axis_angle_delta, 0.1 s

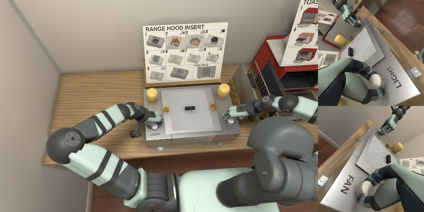R 385 -180 141, 0 2 -100, 25 97 2, 24, tips 13 18 105, 20 56 106, 5 55 105, -8 36 46. L 381 190 140, -3 4 -100, -27 96 4, 25, tips 14 -20 105, 20 -58 105, 5 -56 105, -9 -36 47. Base. Camera 25 202 975, 48 -4 -87, -7 -100 1

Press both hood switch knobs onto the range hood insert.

right position: -0.1 -0.1 0.0; gripper: 1.0; thumb: 0.2 1.3 -0.2; index: -0.1 -0.8 -0.2; middle: 0.1 -0.4 -0.1; ring: 0.0 0.0 0.0
left position: 0.0 0.0 0.0; gripper: 1.0; thumb: 0.2 -1.4 -0.3; index: -0.1 0.9 -0.2; middle: 0.0 0.5 -0.1; ring: 0.0 0.0 0.0
